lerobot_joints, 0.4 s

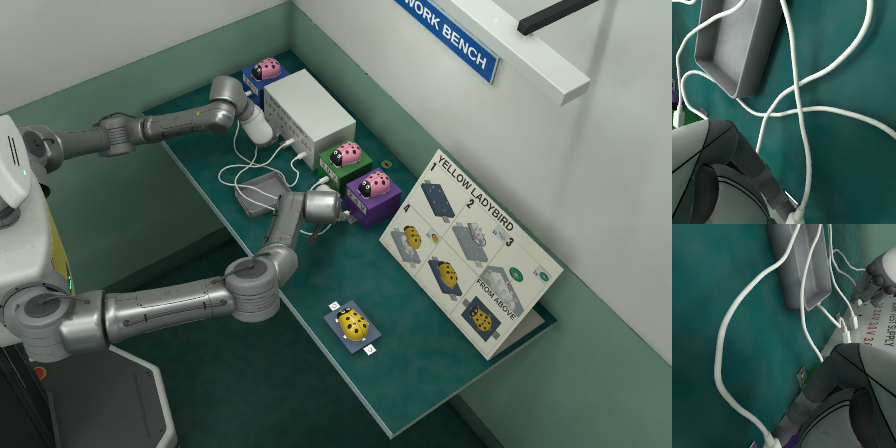R joints 89 27 -95 74 92 -25 -57, 808 60 47, 66 2 -75, -26 94 -20, 0, tips 17 38 133, 17 61 136, 7 49 68, -11 47 60. L joints 33 40 -15 103 38 -87 -66, 715 389 47, 52 54 -67, -24 84 49, 0, tips 17 -39 134, 17 -62 136, 7 -49 67, -11 -46 60. Torso joints 651. Base. Camera 276 -1080 1661, 25 55 -80, 94 -34 6
{"right_j1.pos": 89.1, "right_j2.pos": 27.5, "right_j3.pos": -95.5, "right_j4.pos": 73.7, "right_j5.pos": 92.2, "right_j6.pos": -25.2, "right_j7.pos": -56.8, "right_grip.pos": 0, "right_thumb_x.pos": 16.6, "right_thumb_y.pos": 38.4, "right_thumb_z.pos": 133.5, "right_index_x.pos": 17.2, "right_index_y.pos": 61.1, "right_index_z.pos": 135.9, "right_middle_x.pos": 6.8, "right_middle_y.pos": 48.5, "right_middle_z.pos": 67.8, "right_ring_x.pos": -10.7, "right_ring_y.pos": 47.1, "right_ring_z.pos": 60.0, "left_j1.pos": 32.6, "left_j2.pos": 39.7, "left_j3.pos": -15.0, "left_j4.pos": 103.1, "left_j5.pos": 38.1, "left_j6.pos": -86.9, "left_j7.pos": -66.4, "left_grip.pos": 0, "left_thumb_x.pos": 16.7, "left_thumb_y.pos": -39.1, "left_thumb_z.pos": 134.0, "left_index_x.pos": 17.1, "left_index_y.pos": -62.0, "left_index_z.pos": 135.9, "left_middle_x.pos": 7.3, "left_middle_y.pos": -49.3, "left_middle_z.pos": 67.2, "left_ring_x.pos": -11.1, "left_ring_y.pos": -46.4, "left_ring_z.pos": 60.0, "t1.pos": 651.3, "forward.pos": 0.0, "left.pos": 0.0, "turn_left.pos": 0.0}

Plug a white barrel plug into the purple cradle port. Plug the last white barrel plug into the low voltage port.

{"right_j1.pos": 87.9, "right_j2.pos": 26.1, "right_j3.pos": -92.0, "right_j4.pos": 69.5, "right_j5.pos": 96.8, "right_j6.pos": -27.9, "right_j7.pos": -65.2, "right_grip.pos": 0, "right_thumb_x.pos": 18.6, "right_thumb_y.pos": 50.6, "right_thumb_z.pos": 129.5, "right_index_x.pos": 19.1, "right_index_y.pos": 47.7, "right_index_z.pos": 130.9, "right_middle_x.pos": 6.7, "right_middle_y.pos": 47.7, "right_middle_z.pos": 68.1, "right_ring_x.pos": -10.7, "right_ring_y.pos": 46.6, "right_ring_z.pos": 60.1, "left_j1.pos": 34.1, "left_j2.pos": 40.1, "left_j3.pos": -15.2, "left_j4.pos": 100.1, "left_j5.pos": 40.3, "left_j6.pos": -85.4, "left_j7.pos": -69.5, "left_grip.pos": 0, "left_thumb_x.pos": 18.3, "left_thumb_y.pos": -51.5, "left_thumb_z.pos": 130.1, "left_index_x.pos": 19.2, "left_index_y.pos": -49.3, "left_index_z.pos": 131.6, "left_middle_x.pos": 7.2, "left_middle_y.pos": -48.8, "left_middle_z.pos": 67.4, "left_ring_x.pos": -11.0, "left_ring_y.pos": -45.6, "left_ring_z.pos": 60.6, "t1.pos": 651.3, "forward.pos": -0.1, "left.pos": 0.0, "turn_left.pos": 0.0}
